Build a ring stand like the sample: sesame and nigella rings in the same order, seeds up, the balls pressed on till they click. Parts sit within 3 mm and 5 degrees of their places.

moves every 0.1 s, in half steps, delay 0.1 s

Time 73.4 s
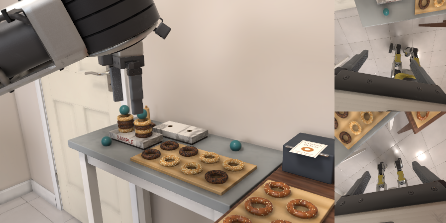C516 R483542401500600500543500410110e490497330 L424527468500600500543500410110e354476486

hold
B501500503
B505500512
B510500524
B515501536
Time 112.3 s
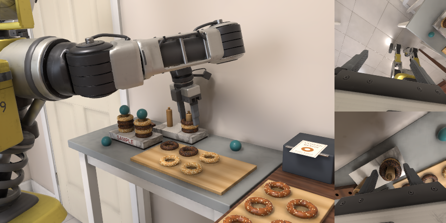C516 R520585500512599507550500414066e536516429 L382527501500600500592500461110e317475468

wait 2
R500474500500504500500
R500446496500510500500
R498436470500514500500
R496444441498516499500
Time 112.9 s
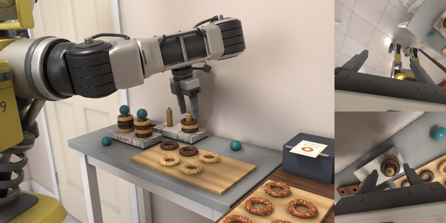C516 R520575497512599506545500411066e537512426 L382527501500600500592500461110e317475468

R497470418500518500500
R496498407500518500500e524498427
R495516401498518499500e522506423
R494522403500518500500e516514425
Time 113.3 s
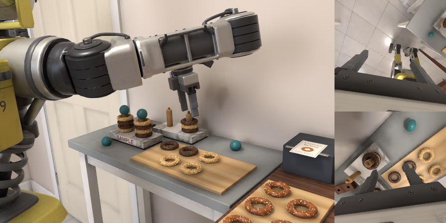C516 R519573477514599505532500405066e543511410 L382527501500600500592500461110e317475468

R494526403499518502500e514516416
R496526404499518502500
R496528404498518499500
R496530404498518499500
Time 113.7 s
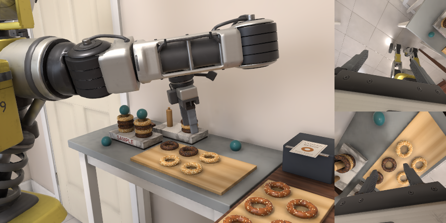C516 R518579456514599503519500402066e544516391 L382527501500600500592500461110e317475468

R495534409499518502500
R496536416499518502500
R496538436498516499500
R497534460498516499500
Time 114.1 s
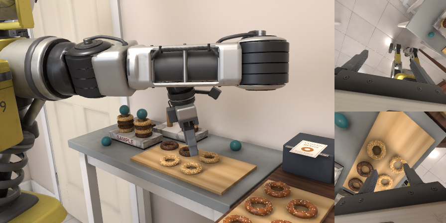C516 R517587438514599501505500400066e542522374 L382527501500600500592500461110e317475468

R499520481
R500506496500504500500
R500500500
hold
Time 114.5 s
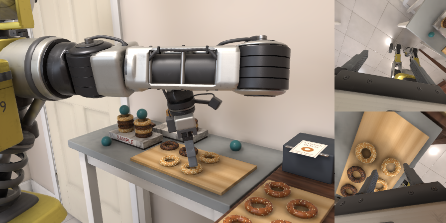C516 R517589435514599500500500400066e541522372 L382527501500600500592500461110e317475468

R500504500
R500522500
R500536500500500500496
R500530500
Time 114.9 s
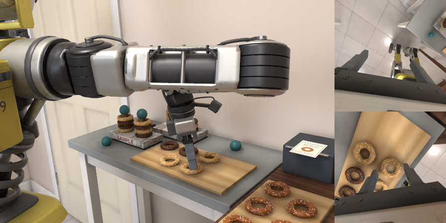C516 R517594435514599500500500400062e542523373 L382527501500600500592500461110e317475468

R498518499500500500496
hold
R500502500500500500496
hold
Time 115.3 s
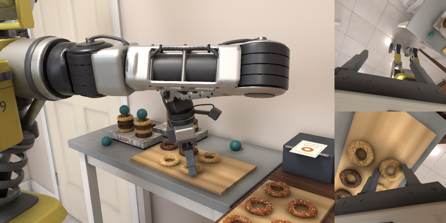C516 R517596435514599500500500400056e542523374 L382527501500600500592500461110e317475468

R500500500500500500496
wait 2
R502470505500492500500
R502442517500484500500
R502438547500480500500
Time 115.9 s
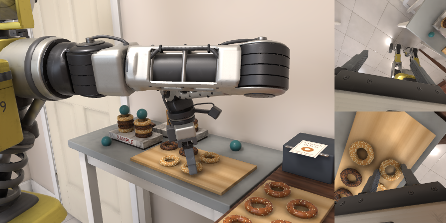C516 R517591436514599501504500400056e542522373 L382527501500600500592500461110e317475468

R503446577499478502500
R505456599499476502500e514466595
R507466604500476500500
R507470604501476498500
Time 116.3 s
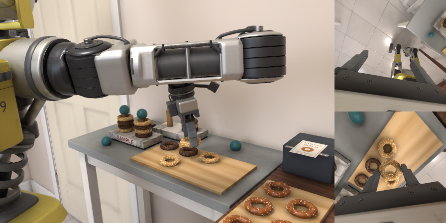C516 R518580454513599503522500402056e545516392 L382527501500600500592500461110e317475468

R504474605501476498500
R504476605502478501500
R506476606502478501500e483476582
R507478604500476500500
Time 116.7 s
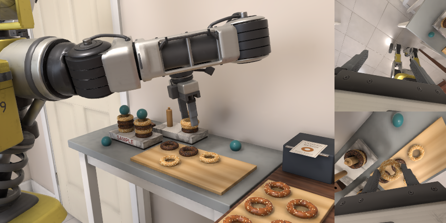C516 R519574477512599505538500408056e542511412 L382527501500600500592500461110e317475468

R504480600501476498500
R502486583503476499500
R503494561503478499500
R503498531500488500500
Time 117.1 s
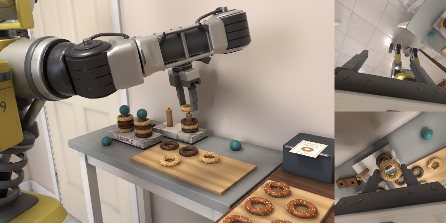C516 R520571499512599508556500417056e537509427 L382527501500600500592500461110e317475468

R502500508500496500500
hold
R501500498
R500504500
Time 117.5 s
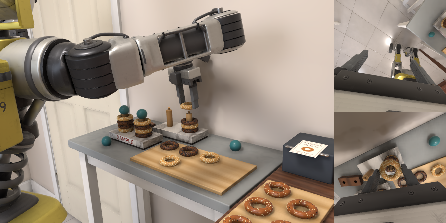C516 R520571500511599508558500419056e536510427 L382527501500600500592500461110e317475468

R501518498
R501534498
R501542498
R500542500
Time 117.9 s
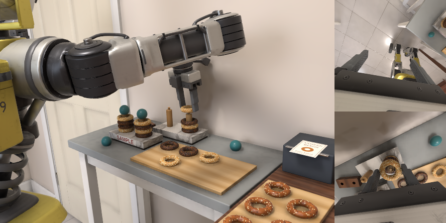C516 R520576500511599508558500418056e537512428 L382527501500600500592500461110e317475468

R500530500
R500514500500500500510
R500506500
hold
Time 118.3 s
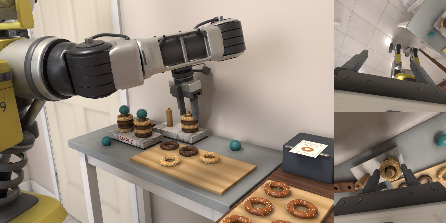C516 R520581500511599508558500418066e537514428 L382527501500600500592500461110e317475468

hold
hold
hold
R499470497500506500500
R502444488500512500500
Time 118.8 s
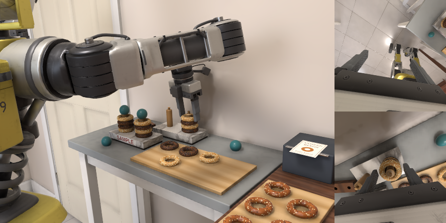C516 R520577499512599507555500417066e537513428 L382527501500600500592500461110e317475468

R511454451500516500500
R518482414500518500500
R522508398500520500500e530502407
R522524398500520500500e524510406
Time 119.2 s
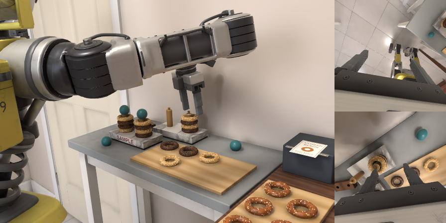C516 R524574481513599506543500410066e542511413 L382527501500600500592500461110e317475468

R522532398500520500500e517518407
R522536398498520499500
R520538401500520500500
R519542408499520502500
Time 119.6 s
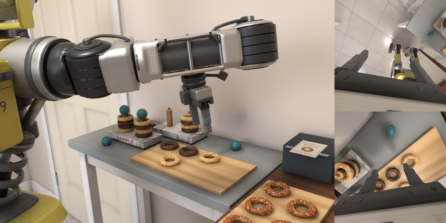C516 R528581461514599505530501405066e545517391 L382527501500600500592500461110e317475468

R515542431497520501500
R509540455498518499500
R504524480500512500500
R501508494500504500500
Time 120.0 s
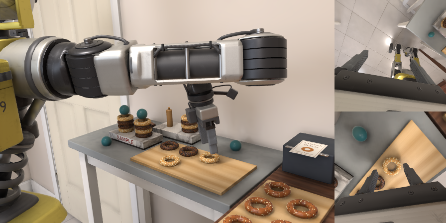C516 R530589450514599503518500402066e543520381 L382527501500600500592500461110e317475468

R500500500
hold
hold
hold
R502520501
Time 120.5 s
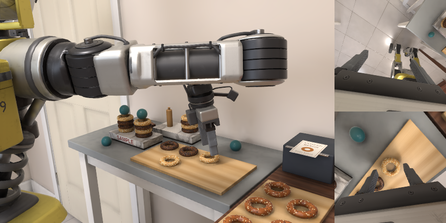C516 R530589450514599503518500402066e543520381 L382527501500600500592500461110e317475468

R503540499500500500496
R501534498
R500516500
R500506500500500500496
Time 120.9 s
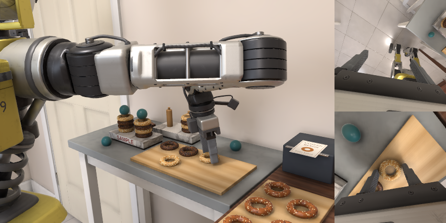C516 R531596450514599503518500402062e544521382 L382527501500600500592500461110e317475468

hold
R500500500500500500496
hold
hold
R498470504500496500500
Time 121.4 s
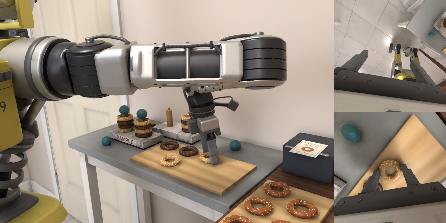C516 R530596450514599502518500402056e544521383 L382527501500600500592500461110e317475468

R497442510500492500496
R488428530500490500500
R476428556500490500500
R469442577500488500500e504462584
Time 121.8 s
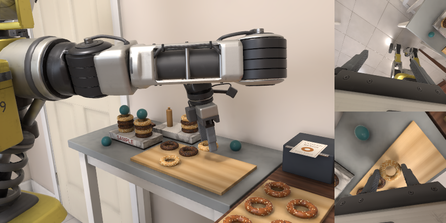C516 R528581457514599504525500403056e544518387 L382527501500600500592500461110e317475468

R464458587500488500500e499462598
R461468593500488500500
R460476594500488500500
R462480595500488500500
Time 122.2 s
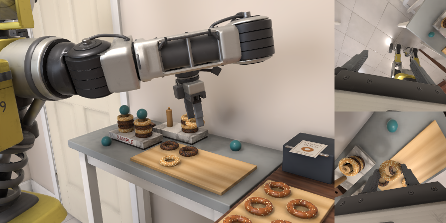C516 R520574474513599504533499406056e543511410 L382527501500600500592500461110e317475468

R461480597502488501500
R461480597502488501500
R462482595502488501500
R462486595501488498500
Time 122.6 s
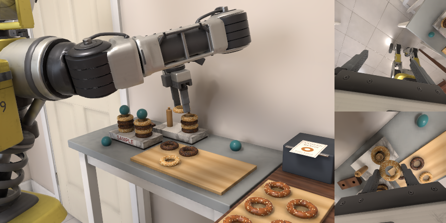C516 R512570496512599505541499409056e535509430 L382527501500600500592500461110e317475468

R462492591501488498500
R470506572502488501500
R480516548502490501500
R492512523
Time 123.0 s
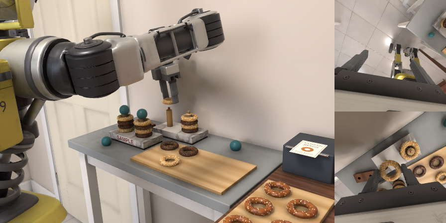C516 R504570513512599506549500413056e525510444 L381527501500600500592500461110e317475468

R499504506501498498500
hold
hold
hold
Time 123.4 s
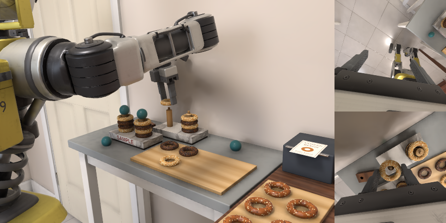C516 R504571515512599507551500414056e524510445 L382527501500600500592500461110e317475468

hold
R503500499
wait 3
R500518500
R498538499e499508502
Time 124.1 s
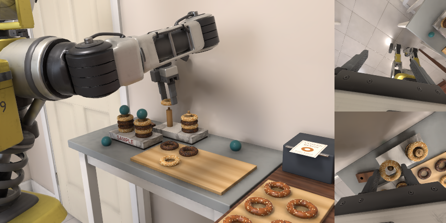C516 R504571515512599507551500414056e525511445 L382527501500600500592500461110e317475468

R498556499
R500564500
R500568500
R500564500
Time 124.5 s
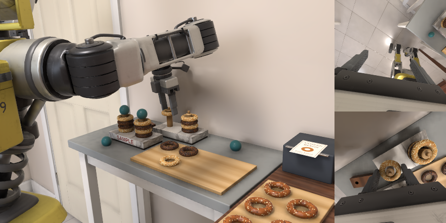C516 R504584515512599507551499414056e524516446 L382527501500600500592500461110e317476468

R500542500
R500520500502500501510
hold
hold
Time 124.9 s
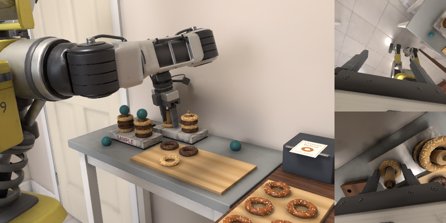C516 R504592515512599507550500414066e524519446 L382527501500600500592500461110e317476468

hold
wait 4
R499500502
hold
hold
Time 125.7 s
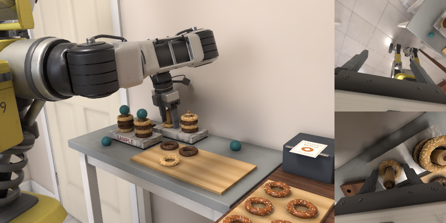C516 R504592515512599507550500414066e524519447 L382527501500600500592500461110e317476468

hold
R500474500500502500500
R501444498500506500500
R502422492500510500500
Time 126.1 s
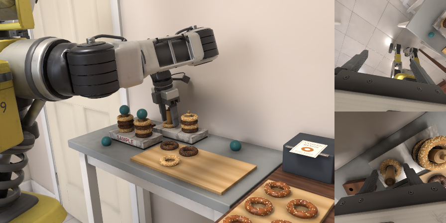C516 R504583515512599507548500412066e525516446 L382527501500600500592500461110e317476468

R506414481498512499500
R511422458498512499500
R515442435500512500500
R520478418500512500500
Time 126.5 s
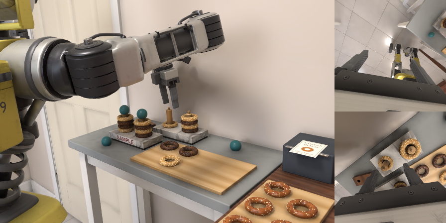C516 R506569504513599506539500408066e530508438 L382527501500600500592500461110e317476468

R524508410500512500500
R524528410499512502500
R521538411497512501500e535510428
R521544411498512499500
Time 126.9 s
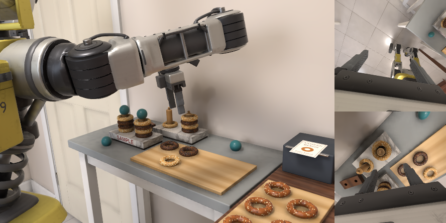C516 R511574486513599505532500405066e539510422 L382527501500600500592500461110e317476468

R522542414500512500500
R520546418499512502500
R519548424497512501500
R515544444498512499500
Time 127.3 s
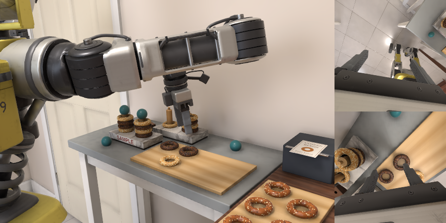C516 R516585466514599503522500402066e544515405 L382527501500600500592500461110e317476468

R508538465500510500500
R504524484500506500500
hold
hold
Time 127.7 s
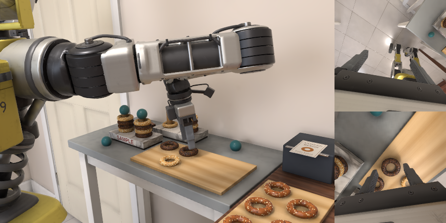C516 R517589463514599503518500402066e544517402 L382527501500600500592500461110e317475468

hold
R500520500
R500538500500500500496
R498532499
R500516500500500500496
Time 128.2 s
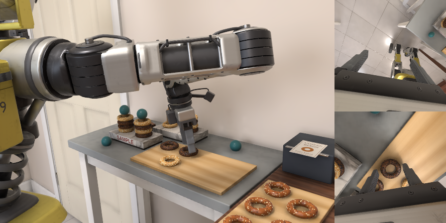C516 R517594463514599503518500402062e544519403 L382527501500600500592500461110e317475468

R500506500
R500502500500500500496
hold
R500500500500500500496
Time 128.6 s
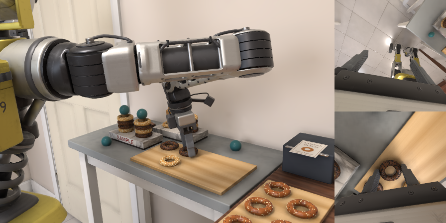C516 R517596463514599502518500402055e544520403 L382527501500600500592500461110e317475468

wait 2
R499474502500496500500
R499446506500492500500e499476493
R493430526500490500500
R487426548500488500500
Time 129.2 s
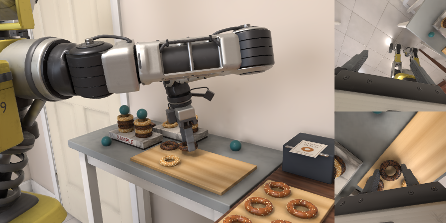C516 R516588465514599503522500402055e544516403 L382528501500600500592500461110e317476468

R483436568500486500500
R480452582500486500500
R478462590500486500500
R476470594500486500500
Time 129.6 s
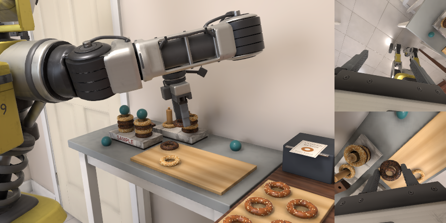C516 R512574483513599504533500406055e540510419 L382527501500600500592500461110e317476468

R476476594500486500500
R479478593500486500500
R477482592502486501500
R477488588503488499500e454492568
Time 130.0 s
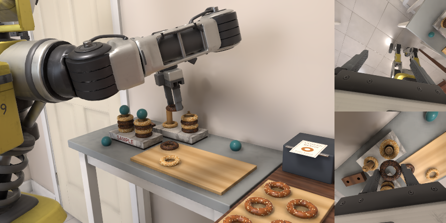C516 R507569501513599505542499409055e531509436 L382527501500600500592500461110e317476468

R482502570503488499500
R490514547503488499500
R496514523500492500500
hold
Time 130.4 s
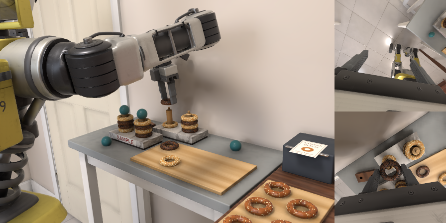C516 R504570515512599507550500413055e524509445 L382528501500600500592500461110e317475468

hold
hold
hold
hold
R500518500
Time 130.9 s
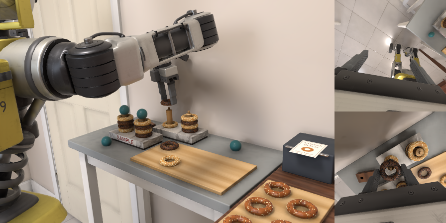C516 R504571515512599507550500414055e524509445 L382527501500600500592500461110e317475468

R503538499
R503548499
R500550500
R500552500
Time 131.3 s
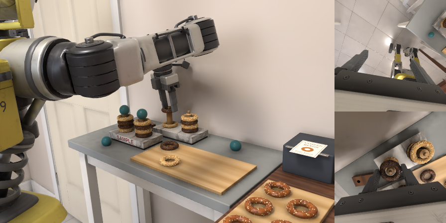C516 R504580515512599506550500414055e524514446 L382527501500600500592500461110e317475468

R500550500
R500534500
R500518500500500500511
hold
